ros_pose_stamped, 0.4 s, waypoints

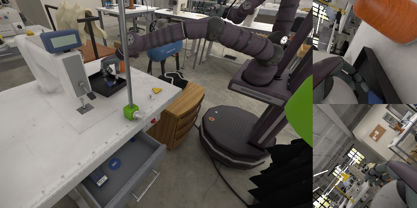R 522 97 1102, 55 83 5, 83 -55 11, 114, tips 15 -24 137, 21 109 141, 4 109 141, -13 110 136, -28 111 118. L 686 752 781, -9 46 -88, -98 -21 -1, 26, tips 15 -8 139, 16 -64 140, 6 -35 75, -9 -32 66, -23 -33 59. Camera 77 1134 1196, 45 -62 -64, -78 -62 4
right_pose: {position: {x: 0.5217, y: 0.0966, z: 1.1019}, orientation: {x: -0.587, y: -0.361, z: -0.656, w: 0.307}}
right_gripper: {position: 0.1142}
right_thumb: {thumb_x: 0.0151, thumb_y: -0.0244, thumb_z: 0.1374}
right_index: {index_x: 0.0210, index_y: 0.1092, index_z: 0.1406}
right_middle: {middle_x: 0.0039, middle_y: 0.1095, middle_z: 0.1405}
right_ring: {ring_x: -0.0125, ring_y: 0.1100, ring_z: 0.1359}
right_little: {little_x: -0.0281, little_y: 0.1111, little_z: 0.1182}
left_pose: {position: {x: 0.6855, y: 0.7522, z: 0.7814}, orientation: {x: -0.755, y: 0.609, z: 0.185, w: 0.157}}
left_gripper: {position: 0.0261}
left_thumb: {thumb_x: 0.0155, thumb_y: -0.0084, thumb_z: 0.1394}
left_index: {index_x: 0.0155, index_y: -0.0641, index_z: 0.1398}
left_middle: {middle_x: 0.0064, middle_y: -0.0348, middle_z: 0.0749}
left_ring: {ring_x: -0.0087, ring_y: -0.0325, ring_z: 0.0663}
left_little: {little_x: -0.0225, little_y: -0.0328, little_z: 0.0591}

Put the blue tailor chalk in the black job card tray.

right_pose: {position: {x: 0.5216, y: 0.0966, z: 1.1019}, orientation: {x: -0.587, y: -0.361, z: -0.656, w: 0.308}}
left_pose: {position: {x: 0.6857, y: 0.7525, z: 0.7772}, orientation: {x: -0.755, y: 0.609, z: 0.185, w: 0.158}}
left_gripper: {position: 0.0276}
left_thumb: {thumb_x: 0.0151, thumb_y: -0.0063, thumb_z: 0.1393}
left_index: {index_x: 0.0151, index_y: -0.0664, index_z: 0.1400}
left_middle: {middle_x: 0.0064, middle_y: -0.0348, middle_z: 0.0755}
left_ring: {ring_x: -0.0087, ring_y: -0.0335, ring_z: 0.0653}
left_little: {little_x: -0.0225, little_y: -0.0328, little_z: 0.0590}
